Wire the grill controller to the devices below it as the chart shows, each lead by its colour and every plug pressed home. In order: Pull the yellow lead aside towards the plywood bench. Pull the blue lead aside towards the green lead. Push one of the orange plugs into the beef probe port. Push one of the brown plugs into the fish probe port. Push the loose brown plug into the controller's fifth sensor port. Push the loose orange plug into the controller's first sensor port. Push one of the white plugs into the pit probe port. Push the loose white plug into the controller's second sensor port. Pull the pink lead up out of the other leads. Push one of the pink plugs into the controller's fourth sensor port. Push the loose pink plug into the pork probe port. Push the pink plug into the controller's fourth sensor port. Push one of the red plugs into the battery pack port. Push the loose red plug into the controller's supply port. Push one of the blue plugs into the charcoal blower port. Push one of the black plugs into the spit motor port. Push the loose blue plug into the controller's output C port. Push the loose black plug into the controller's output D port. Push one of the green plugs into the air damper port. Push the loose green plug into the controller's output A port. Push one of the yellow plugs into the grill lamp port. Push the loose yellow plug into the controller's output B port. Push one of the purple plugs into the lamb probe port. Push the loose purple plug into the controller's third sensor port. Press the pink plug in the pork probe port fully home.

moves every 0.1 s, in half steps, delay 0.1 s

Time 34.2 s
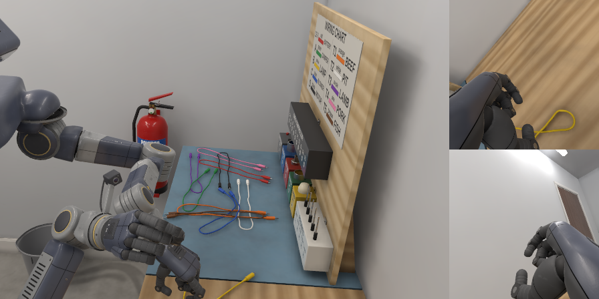C524 R490601388598515486501428430011t517529606i518566608m506543574r490540566l479539560e417671365 L484670428500600500406500533020t517478606i517428608m507457574r490460566l479461559e459631515

hold
hold
hold
hold
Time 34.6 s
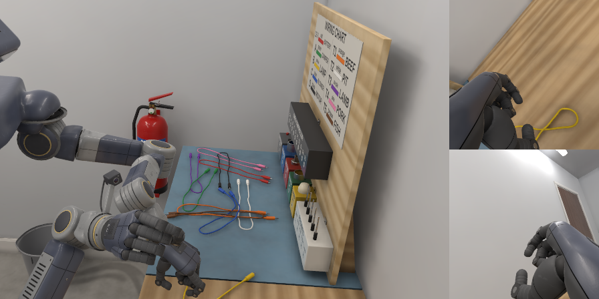C524 R490601388598515486501428430011t517529606i518566608m506543574r490540566l479539560e417671365 L484669429500600500406500533020t517478606i517428608m507457574r490460566l479461559e459630516

R495498506
L498500502
hold
hold
L498498502
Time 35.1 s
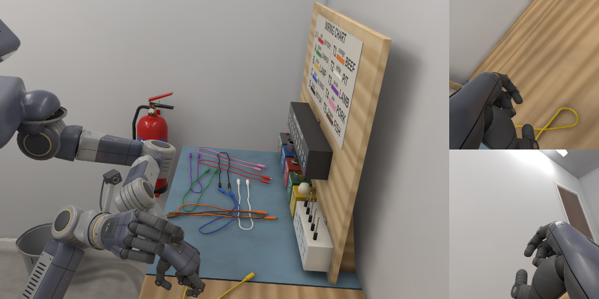C524 R489601388598515486501428430011t517529606i518566608m506543574r490540566l479539560e417671365 L484669429500600500406500533020t517478606i517428608m507457574r490460566l479461559e459630516

R498502504 L499498506t500496500i500504500
R498518518500498502500 L506498525500502500500t500495500i500505500
R497538534501496506500 L511498549500506500500i500505500
R495556550501494508500 L519498576500510500500i500504500
R496570562499494510500e470524525 L525498595498514500500e461506595
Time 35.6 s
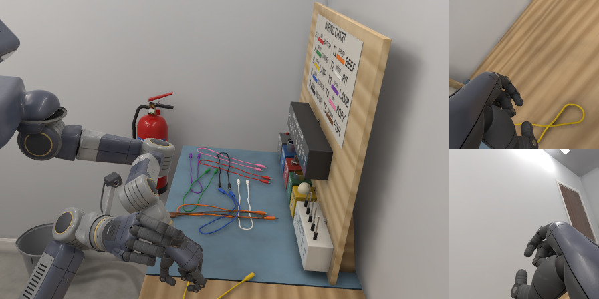C524 R489606392598517488503429430011t517529606i518566608m506543574r490540566l479539560e415673368 L486669434500600501406500535014t517473606i517433608m507457574r490460566l479461559e457630522

R496580570499494512500e470522525 L528500605498516500500t500499500e448504602
R495586574501492512500e469522529 L530500611500516500500t500501500i500501500e439506597
R495588576501490512500e473520530 L532500613500518500500t501498499i501505498m500500498r500500499l500500499e434506588
R495586574501492512500e479514526 L532500613500520500500t501500500i500501500m500499500r500501500l501500500e432504578
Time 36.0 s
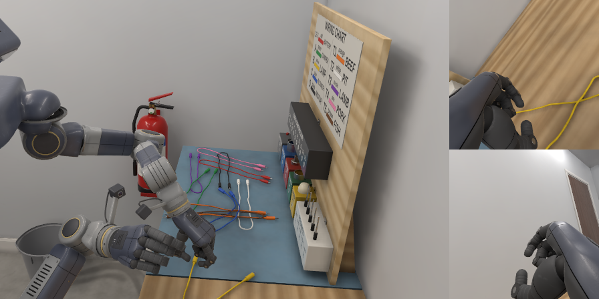C524 R489623407597525493513429430011t517529606i518566608m506543574r490540566l479539560e408679374 L492669456500600500411500546011t517472606i517435608m507457574r490460566l479461559e447632543

R496582570501492512500e486510525 L532502613500520500500t500496499i500503499m500500499r500500499l500500499e434504564
R496576564499492512500e492508521 L532504613500520500500t500499501i500498501m499500501r500500501l500500501e439504551
R497564550499494510500e499506516 L532506613500522500500e448506539
R499546536501496508500e501502512 L532506611500526500500m500500501e457506528
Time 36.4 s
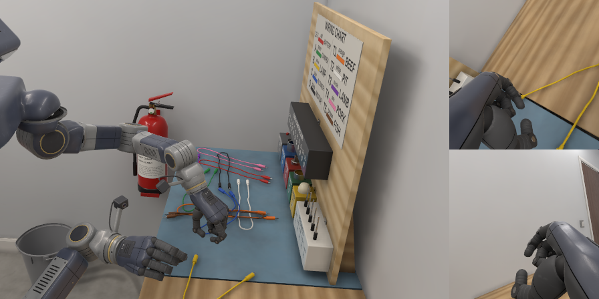C524 R488642423594533498523431432011t517529606i518566608m506543574r490540566l479539560e404681379 L500670482500600500419500558008t518470606i518438607m506457573r490460565l479461559e432633558

R498524520e501500508 L532506611500528500500
R498508504e502500502 L532510611502530500500
L532514611502534498500
L530518605500538498500
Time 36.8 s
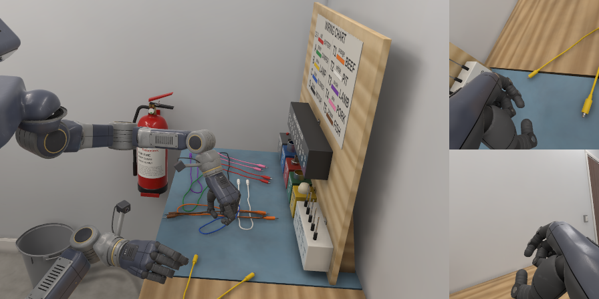C524 R488649428593536500526432432011t517529606i518566608m506543574r490540566l479539560e405682381 L508672510499600500435500576009t518470607i518436608m506457574r490460566l479461560e425634563

R498498498 L524524589500540500500
L518526566502540500500
L512526541502530498500
L506524521502518498500
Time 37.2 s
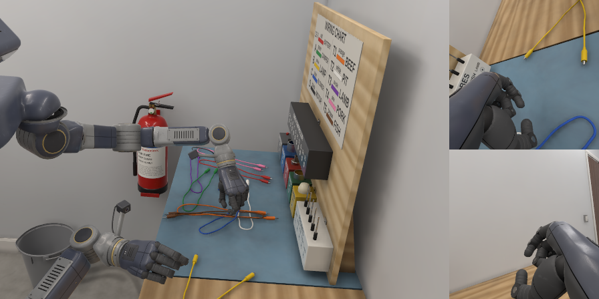C524 R488649428593536500527432432011t517529606i518566608m506543574r490540566l479539560e405682381 L513677527499600499456500590009t518470607i518436608m506457574r490460566l479461560e430634559

L499514508
hold
hold
hold
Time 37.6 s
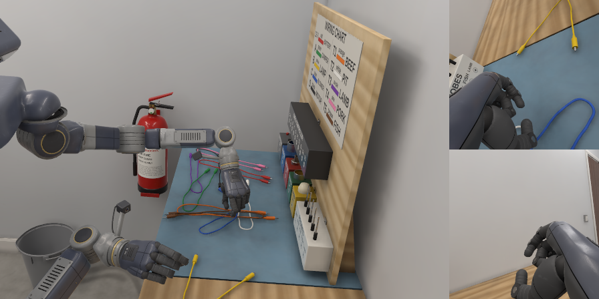C524 R488648428593536500527432432011t517529606i518566608m506543574r490540566l479539560e405682381 L514681530500600500464500593009t518470607i518436608m506457574r490460566l479461560e432634558

hold
hold
R498500496
R499500494 L498496496
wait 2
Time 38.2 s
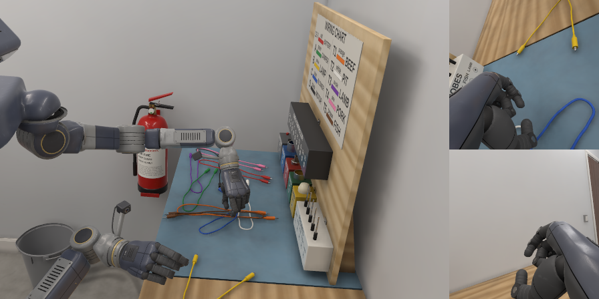C524 R488649428593536500527432432011t517529606i518566608m506543574r490540566l479539560e404682381 L514680530500600500463500593009t518470607i518436608m506457574r490460566l479461560e432634558

hold
L487504493
L471508485e477508514
L460514480500502500500
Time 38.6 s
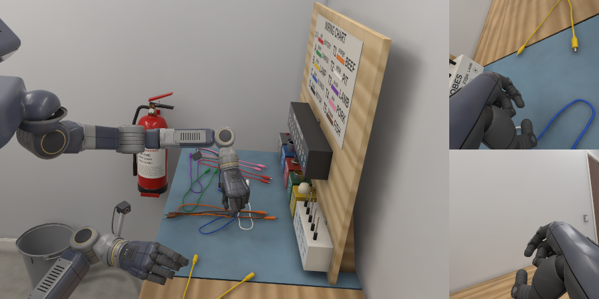C524 R488649428593536500527432432011t517529606i518566608m506543574r490540566l479539560e404682381 L514681529500600500464500593009t518470607i518436608m506457574r490460566l479461560e431635558

L452522477
L450532475
L454540478
L467544483
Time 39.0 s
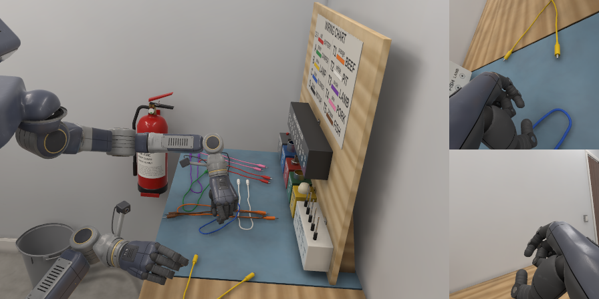C524 R488649428593536500527432432011t517529606i518566608m506543574r490540566l479539560e404682381 L504686525500600500464500593009t518470607i518436608m506457574r490460566l479461560e423640561

L483544490
L492536495
L496524498e500504498
L498516498
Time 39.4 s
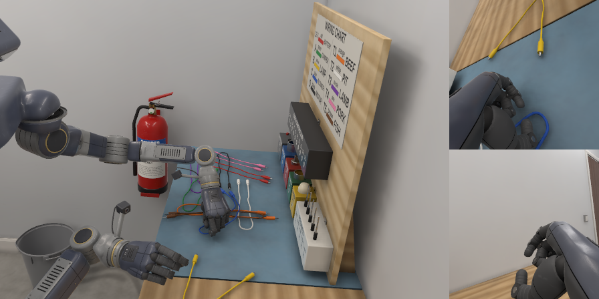C524 R488649428593536500527432432011t517529606i518566608m506543574r490540566l479539560e404682381 L500695523500600500464500593009t518470607i518436608m506457574r490460566l479461560e418646560

L498510500
hold
hold
L498502498t500496500i500504501
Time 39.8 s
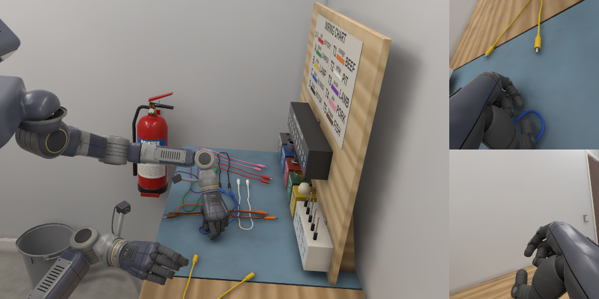C524 R488649428593536500527432432011t517529606i518566608m506543574r490540566l479539560e404682381 L500698523500600500464500593009t518470606i518436607m506457574r490460566l479461560e418647560

Lt500495500
Li500504500
Li500505500
Lt500499500
